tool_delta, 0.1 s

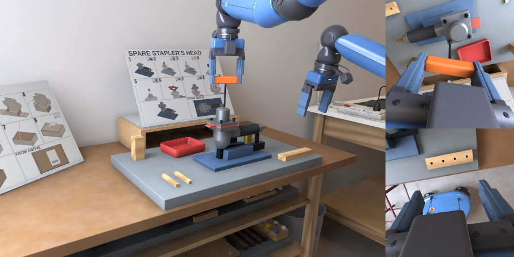R 383 217 1037, -11 98 17, 83 0 55, 94. L 105 128 1047, 0 100 0, -99 0 -14, 75. Base. Camera 419, 1 27 96, 100 -2 0

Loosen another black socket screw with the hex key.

R500500500 L500499494500500531490
